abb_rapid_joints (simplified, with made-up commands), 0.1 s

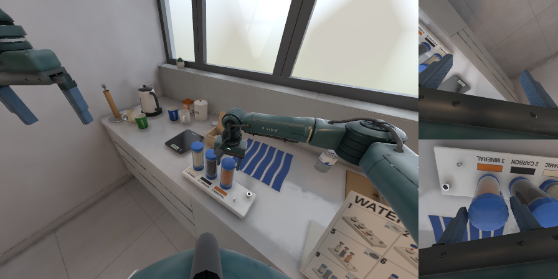R joints 85 24 -94 86 -94 84 -96, 497 -84 170, 0 -1 -100, 36 93 0, 69. L joints 143 61 -114 103 -60 107 -138, 379 316 454, 0 0 -100, 0 100 0, 110. Torso joints 459. Base. Camera 115 -1 599, 79 -1 -62, -1 -100 0
T_ROB_R: MoveAbsJ [85.4,24.1,-93.6,86.0,-94.2,84.4,-96.4], v10, fine, tool0;
T_ROB_R: g_MoveTo 68.6;
T_ROB_L: MoveAbsJ [143.4,61.0,-114.0,103.3,-60.4,107.3,-138.5], v10, fine, tool0;
T_ROB_L: g_MoveTo 110.0;
Set_torso [458.7];
Set_base [0.0,0.0,0.0];

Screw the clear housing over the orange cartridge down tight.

T_ROB_R: MoveAbsJ [85.7,23.8,-94.0,85.7,-93.8,84.4,-122.8], v20, fine, tool0;
Set_base [0.0,0.1,0.0];
